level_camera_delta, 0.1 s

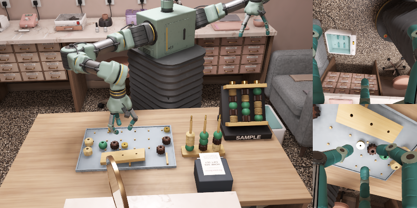R -151 712 934, 0 100 0, -100 0 8, 45, tips 0 -31 146, 26 15 146, -27 15 146. L 474 519 1476, 0 100 0, -78 0 -62, 142, tips 0 82 147, 71 -41 147, -71 -41 147. Base. Camera 859, -1 54 84, 100 2 0

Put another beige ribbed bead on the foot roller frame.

R444525499500486500500t500500500i500500500m501500500 L500500500 B500500500
